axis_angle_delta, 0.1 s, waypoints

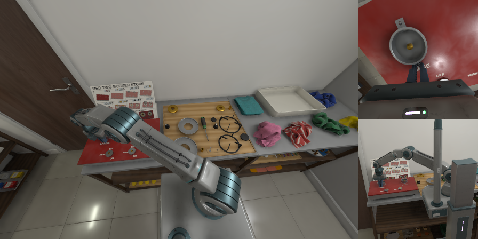R 410 582 91, -1 1 -100, -26 -97 0, 8. Base. Camera -1 144 758, 63 -6 -78, -9 -100 0

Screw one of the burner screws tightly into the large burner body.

position: 0.1 0.2 0.0; rotation: 0.00 0.00 -1.00 16.4; gripper: 0.0
base: 0.0 0.0 0.0
